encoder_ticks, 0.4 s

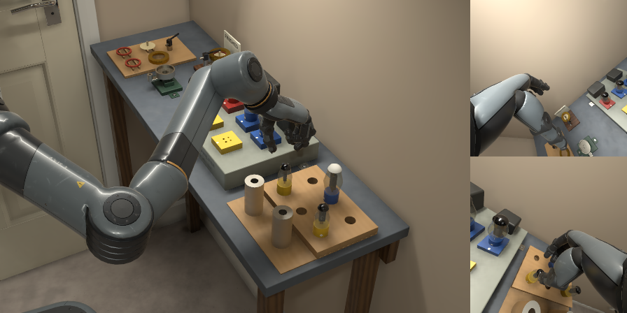R joints 43 59 -41 111 44 -77 55, 634 -213 120, 0 1 -100, 100 -4 0, 32, tips 17 22 123, 26 71 125, 6 71 124, -13 40 67. L joints 94 81 -57 89 -91 86 -149, 576 230 398, 0 0 -100, -100 0 0, 96, tips 17 13 122, 29 -106 123, 6 -107 125, -18 -107 121. Torso joints 660. Camera 172 -1110 898, 29 72 -63, 93 -37 0
2542,2721,1583,3308,2546,1176,2675,32,17,22,123,26,71,125,6,71,124,-13,40,67,3118,2975,1399,3059,1009,3032,348,96,17,13,122,29,-106,123,6,-107,125,-18,-107,121,660

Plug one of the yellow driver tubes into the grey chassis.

2523,2723,1582,3303,2530,1180,2696,33,17,22,124,26,71,125,6,72,125,-13,40,67,3119,2975,1399,3060,1009,3032,348,96,17,13,122,29,-106,123,6,-107,125,-18,-107,121,660
